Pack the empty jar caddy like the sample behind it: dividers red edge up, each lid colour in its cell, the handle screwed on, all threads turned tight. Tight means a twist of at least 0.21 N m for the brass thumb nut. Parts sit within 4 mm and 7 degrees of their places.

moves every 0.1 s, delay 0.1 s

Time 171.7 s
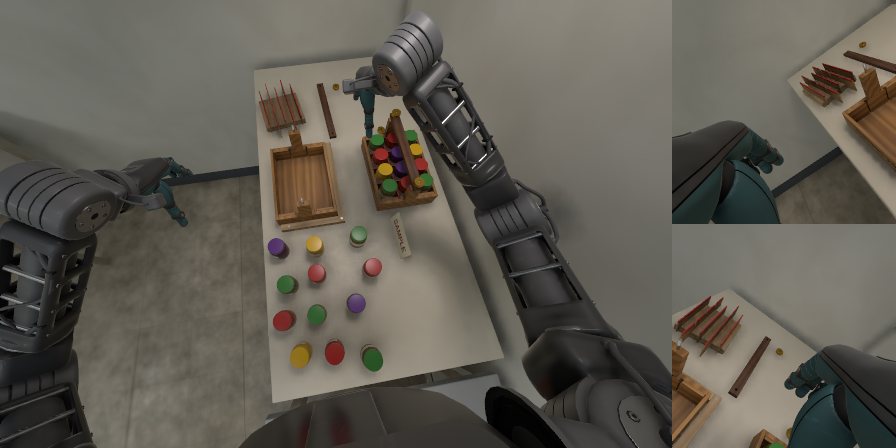C570 R515603357501600500483500599096t515488623i521606624m504606625r487607622e583601288 L417607305500600500517500401096t515512623i521394624m504394625r487393622e375606217

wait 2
Ri501500500r500489501
Ri502500500m501500500r500458494
Ri502500500m502500500r502437467
Rm502500500r503449447
Rr502478457
Rr501496479
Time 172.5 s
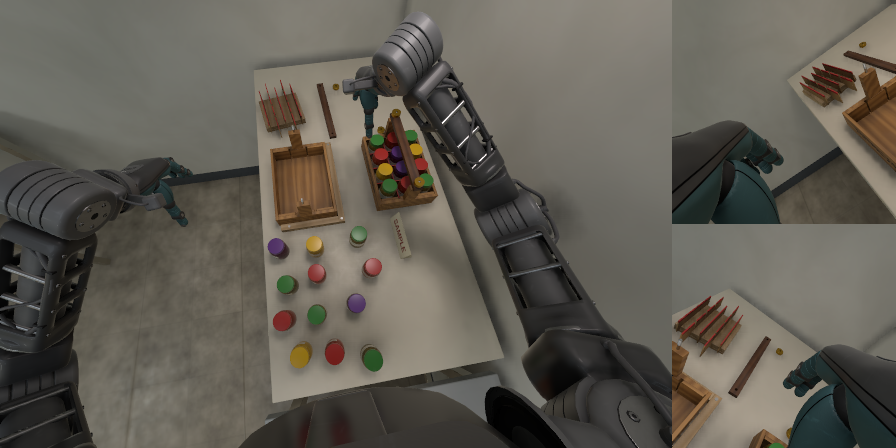C570 R515603357501600500483500599096t515488623i523605624m506606625r489543591e583601288 L417607305500600500517500401096t515512623i521394624m504394625r487393622e375606217

Rr500499493
Rr500500495
B500500502
B501500508
B502500517
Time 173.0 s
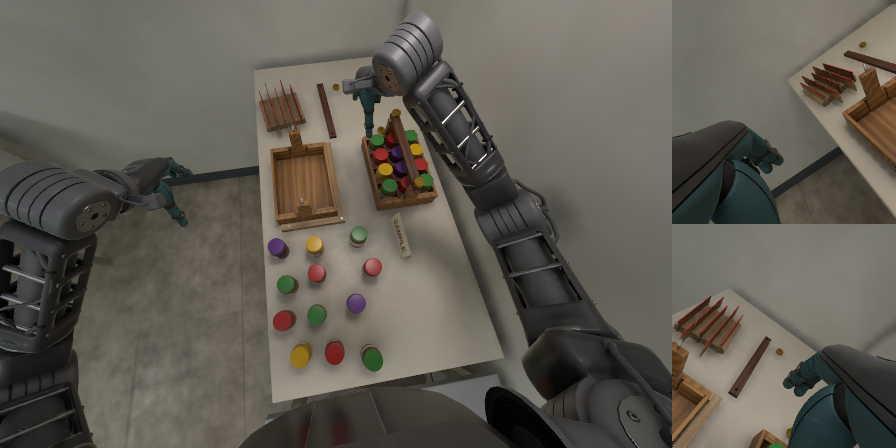C570 R514603357501600500483500599096t515488623i523606624m506606625r490540566e582601289 L417607304500600500517500402096t515512623i521394624m504394625r487393622e375606216

B503500526
B505500534
B506499542
B507499549
B507500556
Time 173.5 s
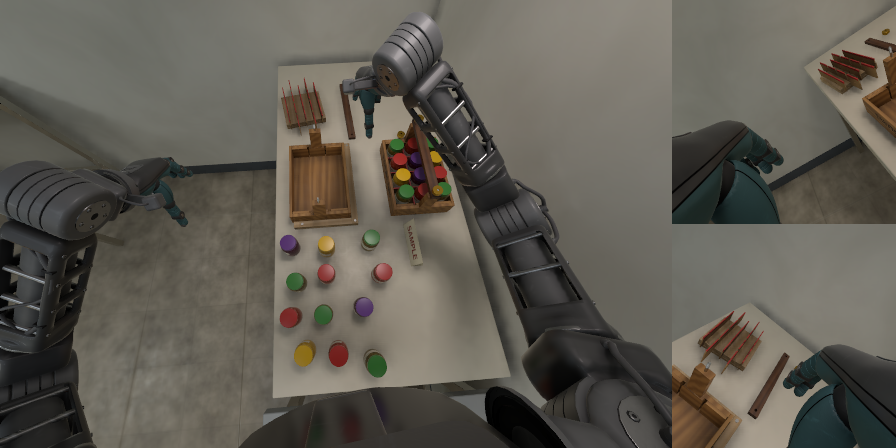C570 R512609360501600500482500598096t515488623i523606624m506606625r490540566e581607292 L415613306500600500518500402096t515512623i521394624m504394625r487393622e375612218

B508499562
B509498567
B510497572
B511496576
B512496580
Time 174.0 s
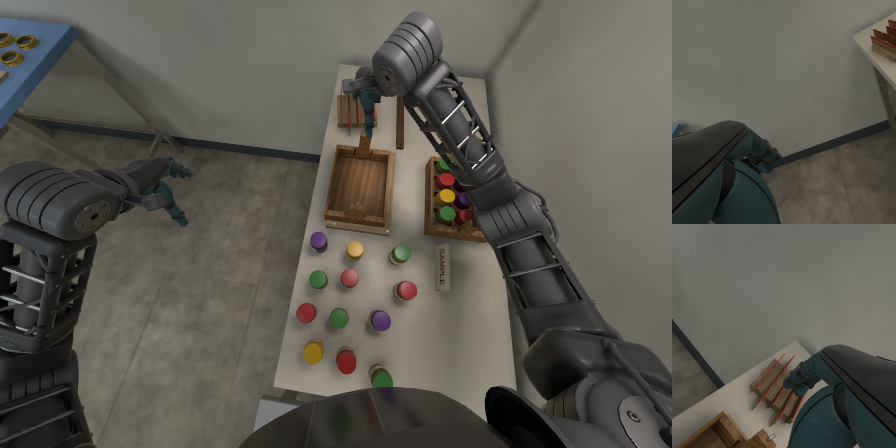C571 R514607357501600500480500598096t515488623i523606624m506606625r490540566e584605290 L418611302500600501520501402096t515512623i521394624m504394625r487393622e379610213

B512495582
B511494584
B511494584
B511493584
B510492582
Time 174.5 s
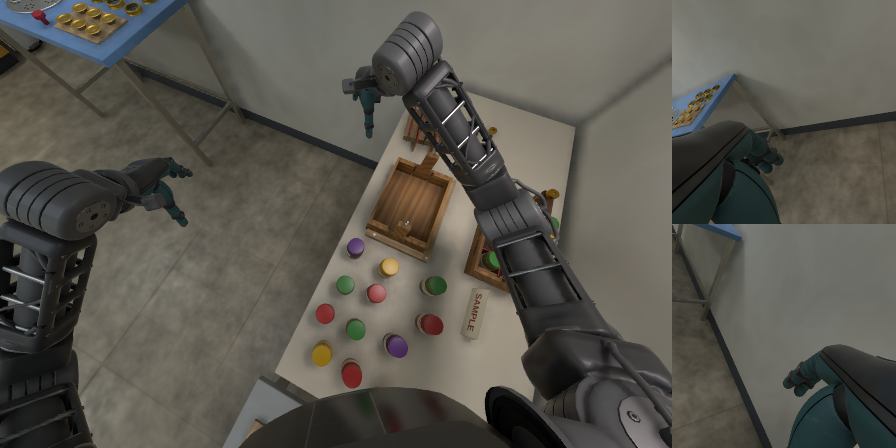C571 R508604357501600500477501597096t515488623i523606624m506606625r490540566e577602296 L414608298500600501524500403096t515512623i521394624m504394625r487393622e378607204

B509492580
B508492578
B507492574
B506492569
B505492564
